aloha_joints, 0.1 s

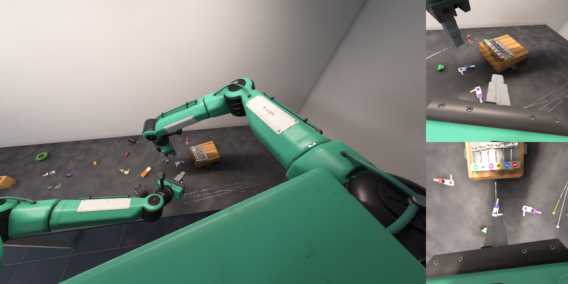R joints 83 5 -112 76 84 -78 -22, 595 6 118, 2 -21 -98, -99 -11 1, 0. L joints 64 33 -119 120 155 53 98, 460 -6 114, 65 -60 -47, -68 -73 0, 0. Torso joints 804. Base. Head -22 51. Camera 126 -27 749, 57 -24 -78, -38 -93 0
[1.120, 0.572, -2.080, 2.093, 2.713, 0.932, 1.707, 0.00, 1.454, 0.095, -1.949, 1.334, 1.458, -1.366, -0.386, 0.00, 0.804, 0.000, 0.000, 0.000, -0.386, 0.898]

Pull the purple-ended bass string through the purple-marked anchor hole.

[1.120, 0.573, -2.080, 2.093, 2.712, 0.932, 1.707, 0.00, 1.410, 0.118, -1.970, 1.316, 1.416, -1.329, -0.384, 0.00, 0.804, 0.000, 0.000, 0.000, -0.386, 0.897]
